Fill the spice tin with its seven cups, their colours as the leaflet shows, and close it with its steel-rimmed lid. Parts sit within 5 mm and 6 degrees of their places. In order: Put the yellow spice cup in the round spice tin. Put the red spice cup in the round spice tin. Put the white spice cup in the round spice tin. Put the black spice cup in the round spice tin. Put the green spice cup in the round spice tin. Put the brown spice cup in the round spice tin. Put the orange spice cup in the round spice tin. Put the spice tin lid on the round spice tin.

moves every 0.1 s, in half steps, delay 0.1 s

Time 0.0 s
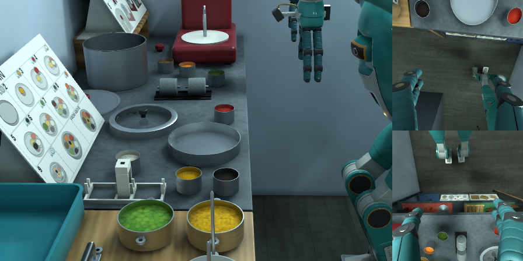C527 R567611637500600500497500400126t500425646i512574647m488574647e567564711 L558602533500600500503500600126t500575645i512426647m488426647e621573508

hold
B501501500
B504505500
B509510499
B514515498
B518519498
B521523498
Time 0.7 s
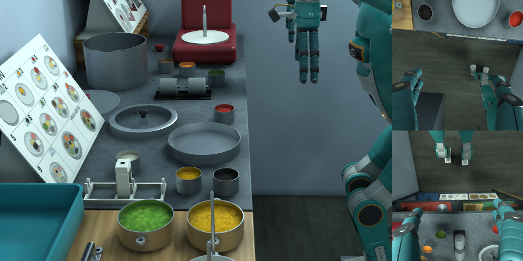C527 R564611634500600500497500400126t500425646i512574647m488574647e563564707 L554602530500600500503500600126t500575645i512426647m488426647e617573504

B524527497
B527530497
B530533497
B532535496
B533536496
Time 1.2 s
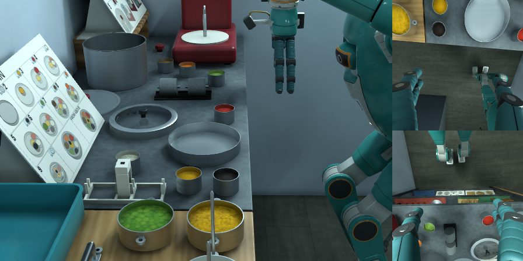C527 R550611620500600500496500400126t500425646i512574647m488574647e550564694 L539602516500600500504500600126t500575645i512426647m488426647e602573490

B533537496
B533537496
B533536496
B532535497
B531534497
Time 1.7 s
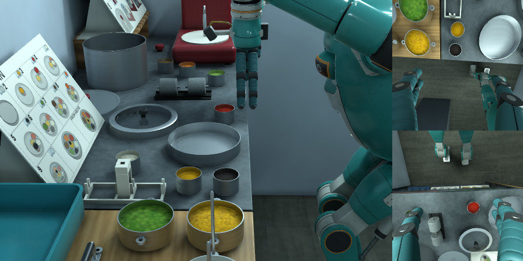C527 R531611602500600500494500400126t500425646i512574647m488574647e532564676 L518602498500600500506500600126t500575645i512426647m488426647e581573471

B529532497
B526528497
B523524497
B519520497
B515517498
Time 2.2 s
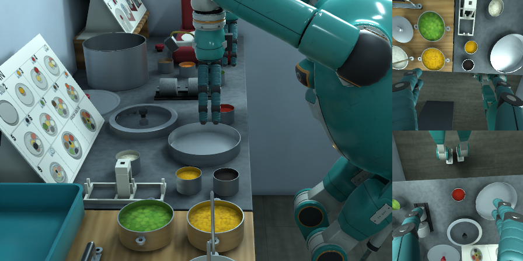C527 R515611588500600500493500400126t500425646i512574647m488574647e517564662 L501602484500600500507500600126t500575645i512426647m488426647e563573456

B511513499
B506508500
hold
hold
hold
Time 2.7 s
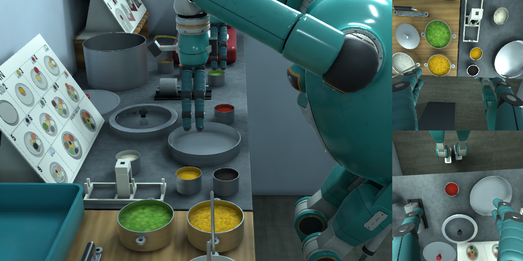C527 R509611582500600500493500400126t500425646i512574647m488574647e512564656 L495602479500600500507500600126t500575645i512426647m488426647e558573451

hold
hold
hold
hold
L497506512500498500500t500495500i500505500m500505500
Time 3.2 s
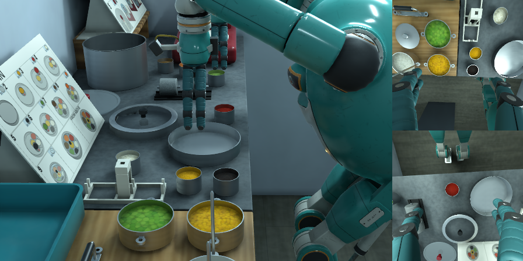C527 R510611583500600500493500400126t500425646i512574647m488574647e512564656 L495602479500600500507500600126t500575645i512426647m488426647e558573451

L492516523500496500500t500488500i500512500m500512500
L486536531500494500500t500488500i500512500m500512500
L485554535500490500500t500490500i500511500m500511500
L485574542500488500500t500493500i500511500m500511500
L483586543500488500500t500495500i500504500m500504500
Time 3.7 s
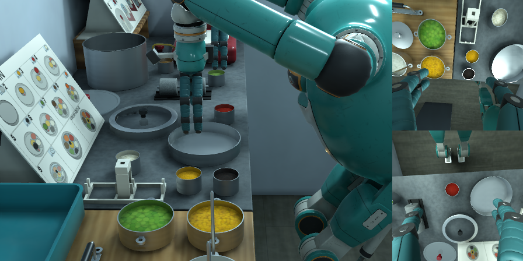C527 R510611583500600500493500400126t500425646i512574647m488574647e512564656 L493609485500600500502500600106t500562646i512439647m488439647e554576451

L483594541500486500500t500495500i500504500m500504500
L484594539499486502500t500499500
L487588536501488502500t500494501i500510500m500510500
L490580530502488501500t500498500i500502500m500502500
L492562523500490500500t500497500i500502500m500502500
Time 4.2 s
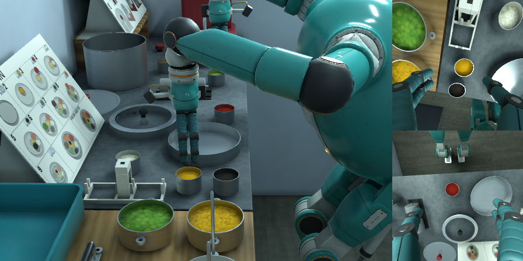C527 R510611583500600500493500400126t500425646i512574647m488574647e512564656 L489634496500600500490500600091t500556646i512448647m488448647e548584451

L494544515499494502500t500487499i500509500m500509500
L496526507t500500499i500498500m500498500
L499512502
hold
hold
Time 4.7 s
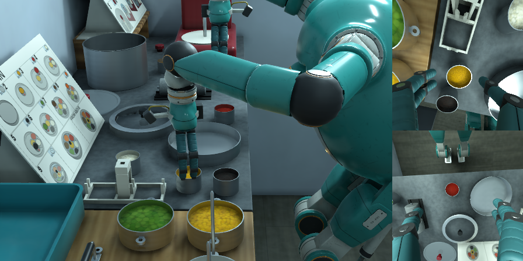C527 R510611583500600500493500400126t500425646i512574647m488574647e512564656 L487644500500600500485500599083t500550646i512451647m488451647e545589452

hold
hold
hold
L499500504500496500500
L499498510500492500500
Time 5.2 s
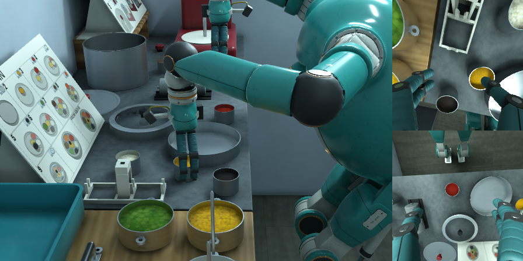C527 R510611583500600500493500400126t500425646i512574647m488574647e512564656 L488644500500600500485500599088t500553645i512448647m488448647e545589452

L499498518500486500500
L499496527500482500500
L500494533501476498500
L501492537501472498500e472508513
L501494537500472500500
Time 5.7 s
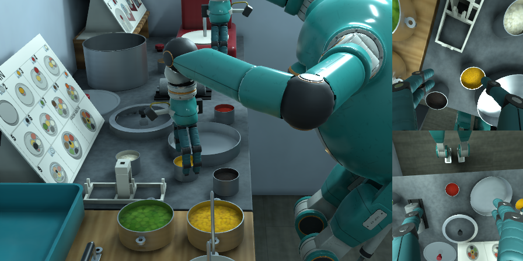C527 R510611583500600500493500400126t500425646i512574647m488574647e512564656 L487643506500600500471500596088t500553645i512448647m488448647e541592454

L500496533500476500500
L500504523500482500500
L498508514500490500500
L500508506500496500500
L499506502
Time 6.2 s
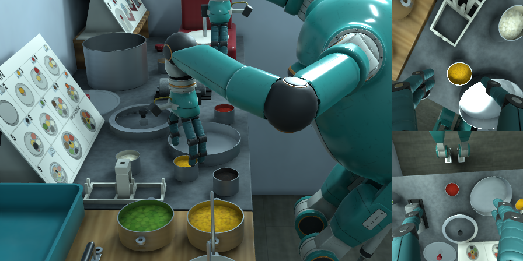C527 R510611583500600500493500400126t500425646i512574647m488574647e512564656 L487643513500600500453500588088t500553645i512448647m488448647e535594456

L500504500
hold
hold
hold
R499500510500504500500t500508500i500492500m500492500 L500512500t500491500i500507500m500507500
R500500523500510500500t500512500i500488500m500488500 L502526501t500487500i500511500m500511500
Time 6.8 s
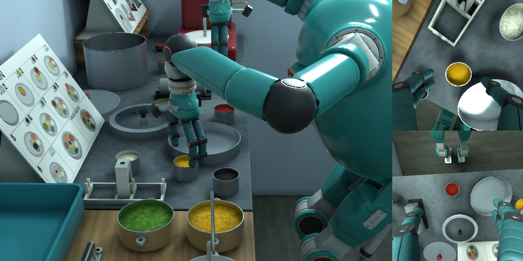C527 R510611583500600500493500400126t500425646i512574647m488574647e512564656 L487644513500600500452500588088t500553645i512448647m488448647e535594457

R500502539500516500500t500511500i500489500m500489500 L502532501i500511500m500511500
R499502553500522500500t500509499i500490499m500490499 L500528500i500511500m500511500
R499504568500528500500t500507500i500490500m500490500 L499522502t500497500i500512500m500512500
R499506576500534500500t500506500i500496500m500496500 L499514502t500496500i500512500m500512500
R498506580500536500500t500506500i500495500m500495500 L500506500t500489500i500505500m500505500
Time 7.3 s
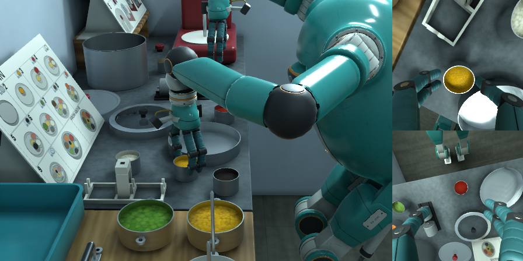C527 R509612595500600500476500403099t500441646i512557647m488557647e515564668 L488651513500600500452500588060t500540645i512463647m488463647e535597456

R498508580501534498500t500497500i500498500m500498500e537502572 Lt500493500
R498512580501534498500t500501501i500493500m500493500e543502573 Lt500496499i500504499m500504499
R498514580500536500500t500502500i500499500m500499500 Lt500493499i500510498m500510498
R500516581502536501500t500505500i500497500m500497500 Lt500489498i500513497m500513497
R500518581502534501500t500510500i500494500m500494500 Lt500488498m500511498
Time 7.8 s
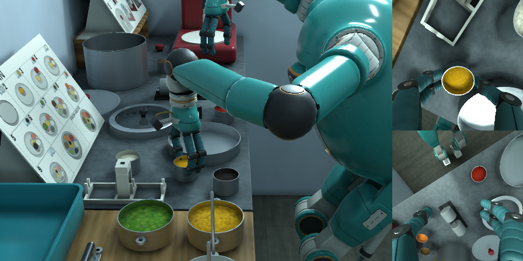C527 R509614617500600499445499416089t500444646i512550647m488550647e526566689 L488652513500600500452500588052t500537646i512468647m488468647e535597456

R498520578500534500500t500501499i500501500m500501500 Lt500486497i500512497m500511497
R496524578501534498500i500503500m500503500 Li500512498m500511498
R497528576501534498500 L500492500
R499532574500536500500 L500482500500498500500
R500536572502536501500 L501468502500496500500
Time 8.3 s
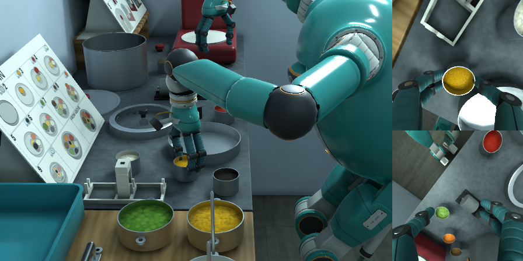C527 R509620638500600500421500439086t500447645i512551647m488551647e541571705 L488652513500600500452500588050t500537645i512469647m488470647e535597456

R499542568502534501500 L502454507500492500500
R498548564500534500500 L506442518500488500500
R500554558500534500500 L510438534500484500500
R498558547500532500500 L517444554500482500500
R497556534500528500500 L525454572500480500500
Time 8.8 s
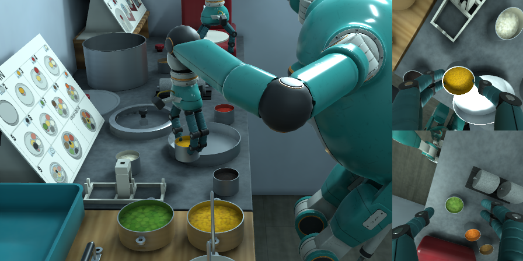C527 R509633656500600500405500468087t500447645i512552647m488552647e555575715 L489639517500600500445500583050t500537645i512469647m488470647e533594458

R499546520500522500500 L527472586501478498500e445492544
R501536511502514501500 L528488590501478498500e447484546
R501522504502508501500 L528504584502480501500
R500510500 L524516574502484501500
L518522552500488500500
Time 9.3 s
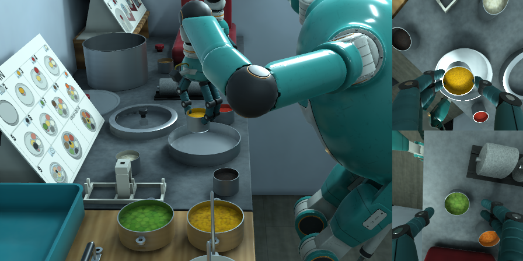C527 R509644662500600501401501485087t500447645i512552647m488552647e558578717 L496633539500600500430500571050t500537645i512469647m488470647e519592470

R500502500 L510522532500490500500
R500500500 L505516514
L501510504
L500504500
hold
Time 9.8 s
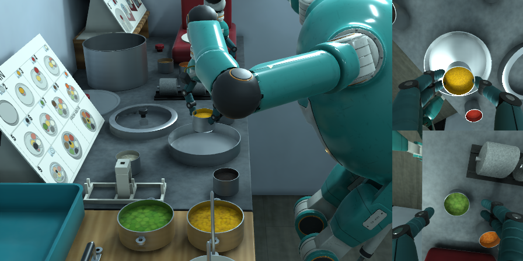C527 R509644662500600501401500485087t500447645i512552647m488552647e558578717 L499637547500600500425500566050t500537645i512469647m488470647e514596476

hold
L501506498
L501516496
L501524496500502500500
L501528498
L500530500
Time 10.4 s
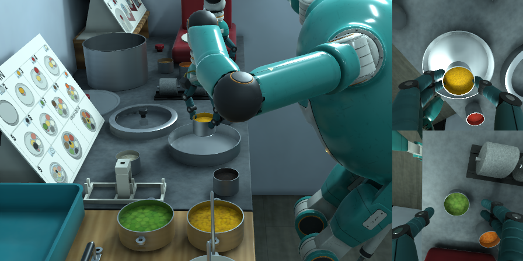C527 R509644662500600501401500485087t500447645i512552647m488552647e558578717 L499641547500600500425500566050t500537645i512469647m488470647e514597475

L500532500
L500530500
L500526500
L500520500
L500516500
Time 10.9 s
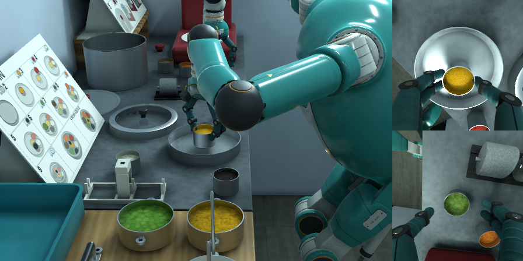C527 R509644662500600501401500485087t500447645i512552647m488552647e558578717 L499649547500600500425500566050t500537645i512469647m488470647e515601474

L500508500
L500504500
L500502500
hold
hold
Lt500493499i500506499m500505499
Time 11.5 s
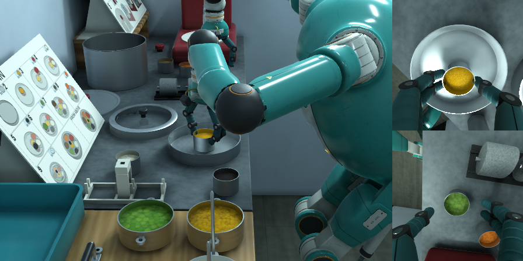C527 R509644662500600501401500485087t500447645i512552647m488552647e558578717 L499651547500600500425500566051t500537645i512469647m488470647e515603474

L500500500t500499500i500500501m500500501
L500498500t500501500i500498500m500498500
L500494500t500502500i500497500m500497500
L500488500t500504500i500496500m500496500
L500478500t500508500i500490500m500490500
L503468505500498500500t500515500i500483500m500483500
L504462516500494500500t500512500i500484499m500484499
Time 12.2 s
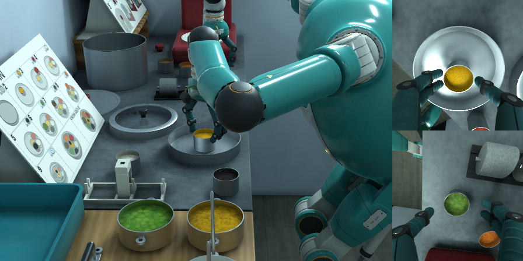C527 R509644662500600501401500485087t500447645i512552647m488552647e558578717 L499648547500600500425500566061t500542646i512463647m488464647e515601474

L513464538501488498500t500506500i500490499
L521470563501484498500e461480556
L528478584500480500500m500498500e454464575
L532486593500478500500e453470587
Re504492499 L535494596500478500500e457488594
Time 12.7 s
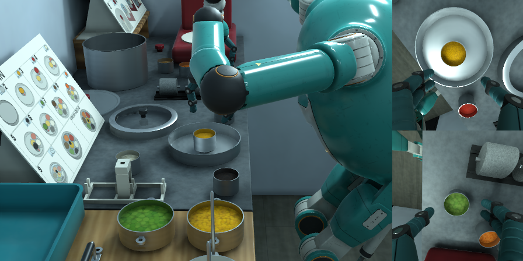C527 R509644662500600501401500485087t500447645i512552647m488552647e558578717 L503640559500600500418500557087t500553646i512448646m488448646e507595486

L533502595500480500500
L530508590502480501500
L529516580502482501500
L521522555502486501500
L512524532500490500500
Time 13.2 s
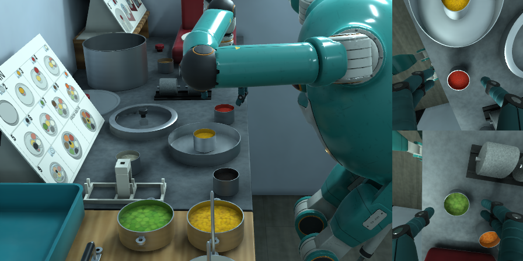C527 R509644662500600501401500485087t500447645i512552647m488552647e558577716 L512641584500600500408500540087t500553646i512448646m488448646e498595512

L505518514
L500510506
hold
hold
hold
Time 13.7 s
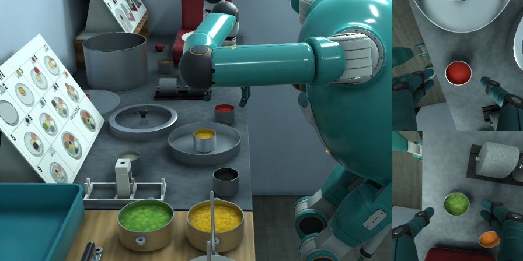C527 R509644662500600501401500485087t500447645i512552647m488552647e558577716 L514645588500600500407500536087t500553646i512448646m488448646e497597517

L499510498t500491500i500509500m500509500
L499522496t500487500i500512500m500512500
L499528496t500489500i500512500m500512500
L501526498i500512500m500512500
L500520500t500497500i500512500m500512500
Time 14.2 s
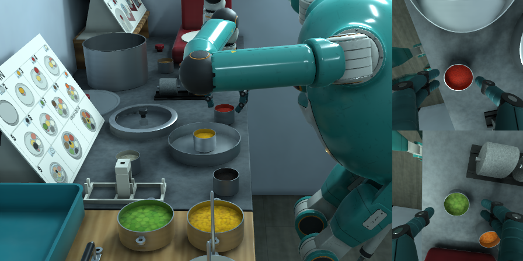C527 R509644662500600501401500485087t500447645i512552647m488552647e558577716 L514649588500600500407500536064t500541646i512460646m488459647e497599516

L500512500t500496500i500511500m500511500
L500506500t500489500i500505500m500505500
Lt500499500i500501500m500501500
Lt500495499i500504499m500503499
Lt500491498i500509498m500508498
Lt500487497i500511498m500510498
Li500510498
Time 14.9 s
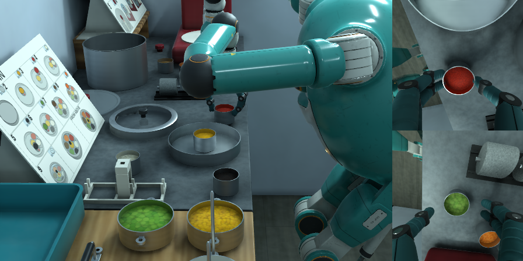C527 R509644662500600501401500485087t500447645i512552647m488552647e558577716 L514652588500600500407500536050t500537645i512469646m488470646e497601515

Lt500486497i500511498m500511498
L500498500
L500492500
L500482500
L499468498500494500500
L496456493501488498500
L486446482501482498500
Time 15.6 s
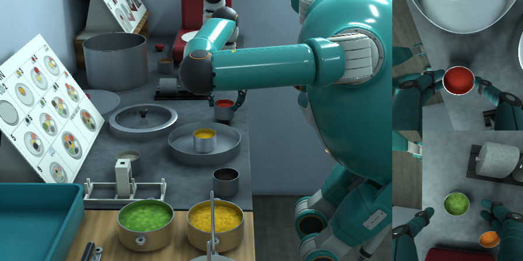C527 R509644662500600501401500485087t500447645i512552647m488552647e558577716 L513647587500600500406500533050t500537645i512469646m488470646e497599515

L475440469500478500500
L463444453500474500500
L453452440500470500500
L448466431500470500500
L445480426500470500500
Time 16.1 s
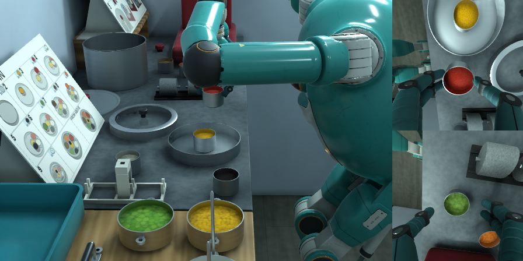C527 R509644662500600500401500485087t500447645i512552647m488552647e558577716 L504633576500600501401500510050t500537645i512469646m488470646e499591504

L448498431500472500500
L455514441500474500500
L471526460500480500500
L483530479499488502500
L494522492
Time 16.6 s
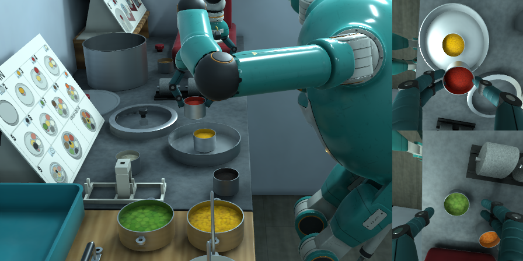C527 R509644662500600500401500485087t500447645i512552647m488552647e558577716 L493635561501600501401501488050t500537645i512469646m488470646e506591488

L499510498498498499500
L500502500
L499500502500500500500
hold
hold
L499506502
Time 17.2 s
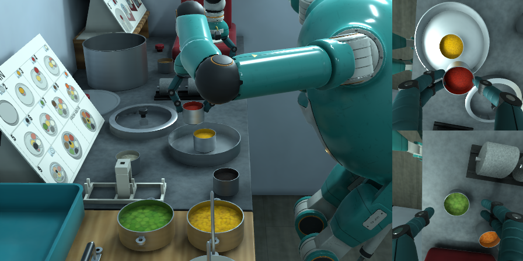C527 R509644662500600501401500485087t500447645i512552647m488552647e558577716 L492637560500600501401500486050t500537645i512469646m488470646e506593488

L499514502
L499522502e501504498
L500528500
L501532498
L500532500
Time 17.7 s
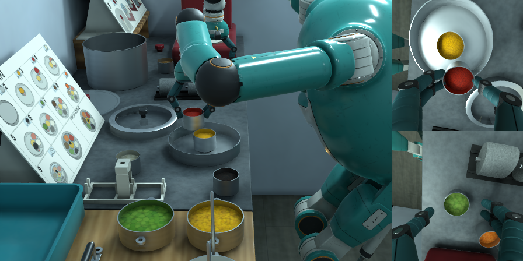C527 R509644662500600501401500485087t500447645i512552647m488552647e558577716 L492643560500600501401500486050t500537645i512469646m488470646e506594488

L500530500
L500526500
L500520500
L500514500
L500510500
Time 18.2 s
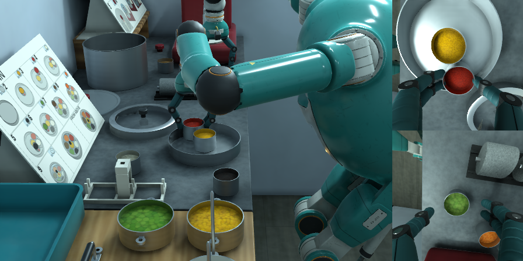C527 R509644662500600501401500485087t500447645i512552647m488552647e558577716 L492650561500600501401500486050t500537645i512469646m488470646e506598487

L500506500
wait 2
Lt500490499i500509499m500508499
L500498500t500497500i500503500m500503500
Lt500501500i500499500m500499500
L500494500t500502500i500498500m500498500
L500486500t500503500i500497500m500497500
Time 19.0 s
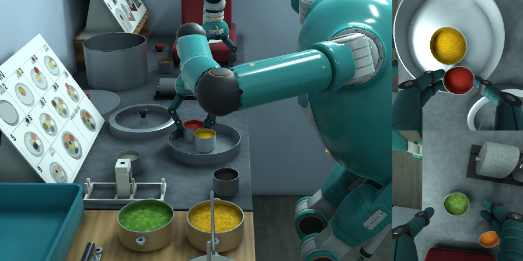C527 R509644662500600501401500485087t500447645i512552647m488552647e558577716 L492651561500600501401500486052t500538646i512469647m488469647e506599487

L498478499t500504500i500496500m500496500
L495470495500502500500t500511500i500486500m500486500
L488464489500504500500t500514500i500482500m500482500
L472464472500508500500t500509500m500485500
L454468453500512500500t500504500
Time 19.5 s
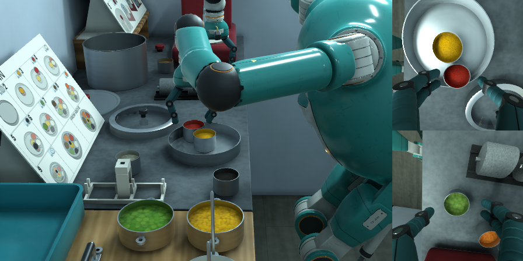C527 R509644662500600501401500485087t500447645i512552647m488552647e558577716 L491644559500600501401500488075t500549646i512456647m488457647e506596486

L439476439500514500500
L431484431498516499500
L428492428498518499500
L426498427499518502500
L428502428499516502500
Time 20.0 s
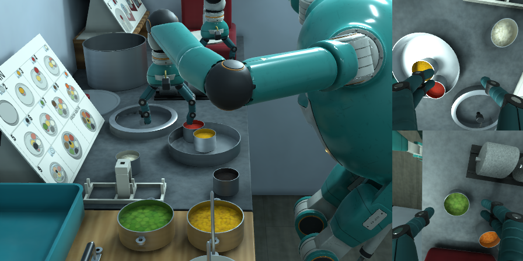C527 R509644662500600500401500485087t500447645i512552647m488552647e558577716 L475638543501600500400501501087t500553646i512449647m488449647e511593479

L430506428499516502500
L434514435498516501500
L442520444498514501500
L459522458499512502500
L475524475500508500500
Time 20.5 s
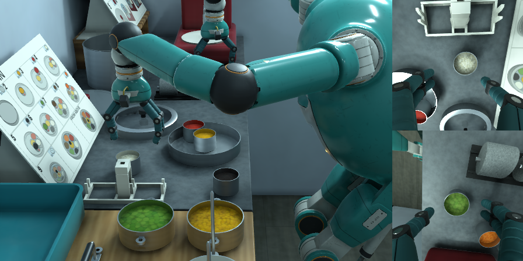C527 R509644662500600501401500485087t500447645i512552647m488552647e558577716 L456641525501600500401500516087t500553646i512449647m488449647e512594477

L487518488
L494510498
L500504500499500502500
hold
hold
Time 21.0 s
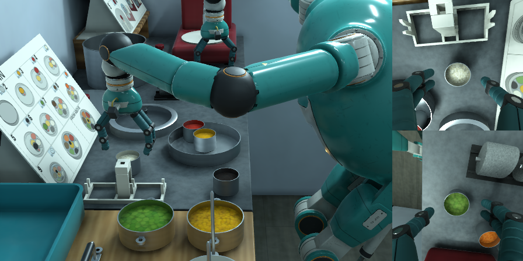C527 R509644662500600501401500485087t500447645i512552647m488552647e558577716 L453645522500600500402500520087t500553646i512449647m488449647e512596478

hold
L501510502t500490500i500508500m500508500
L501520502t500487500i500512500m500511500
L502526501i500512500m500511500
L500526500i500512500m500512500
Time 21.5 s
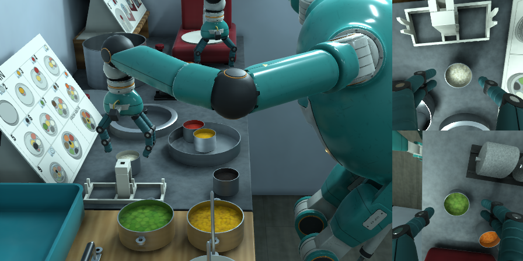C527 R509644662500600501401500485087t500447645i512552647m488552647e558577716 L453647522500600500402500520073t500545646i512455647m488455647e512597477

L500520500t500497500i500512500m500512500
L500512500t500495500i500511500m500511500
Lt500489500i500505500m500505500
L500502500t500498499i500501499m500501499
Lt500494499i500505499m500505499
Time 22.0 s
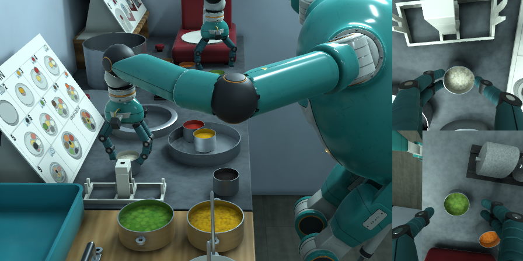C527 R509644662500600501401500485087t500447645i512552647m488552647e558577716 L453651522500600500402500520052t500538646i512468647m488469647e512598477

Lt500490498i500510498m500510498
Lt500487498i500511498m500510498
Lt500486497i500512498m500511498
hold
L500498500
L500492500
L500480500
L505466503500506500500
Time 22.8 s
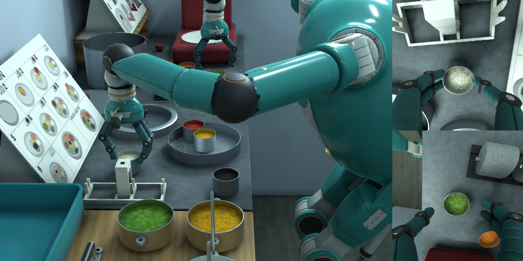C527 R509644662500600501401500485087t500447645i512552647m488552647e558577716 L453650522500600500402500520050t500537645i512469647m488469646e513598477

L512454509500512500500
L527448522500518500500e505470495
L545446532500522500500
L563452543500526500500
L575462553500528500500
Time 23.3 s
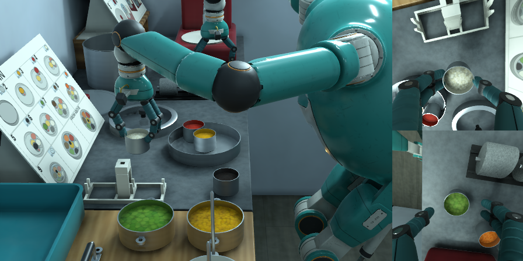C527 R509644662500600501401500485087t500447645i512552647m488552647e558577716 L461638527500600500406500534050t500537645i512469647m488469646e513592476

L582470558501528498500
L582478558501528498500
L586486559501530498500
L584492559501530498500
L583498561501530498500
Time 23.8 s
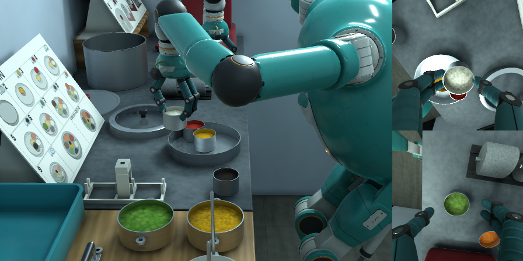C527 R509644662500600501401500485087t500447645i512552647m488552647e558577716 L483631543500600500419500558050t500537645i512469647m488469646e514589476

L583504561501528498500
L579510555501526498500
L568514549501524498500
L551520536500518500500
L531522523500512500500
